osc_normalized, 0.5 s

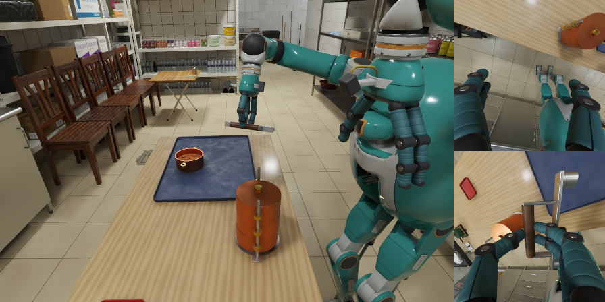R 501 -140 284, 22 28 -94, -57 -74 -35, 11, tips 0 -14 144, 12 14 146, -12 14 146. L 424 291 387, 0 0 -100, -1 -100 0, 126, tips 0 75 145, 12 -74 147, -12 -74 147. Base. Camera 740 603 593, -21 -86 -46, -97 25 -3

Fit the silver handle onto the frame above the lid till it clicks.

[0.018, 0.251, 0.004, 0.250, -0.273, -0.437, 1.00, 0.000, 0.000, 0.000, 0.000, 0.000, 0.000, 0.000, 0.000, 0.000, 0.000, 0.000, 0.000, 0.000, 0.000, 0.000, -1.00, 0.000, 0.000, 0.000, 0.000, 0.000, 0.000, 0.000, 0.000, 0.000, 0.000, 0.000, 0.000]
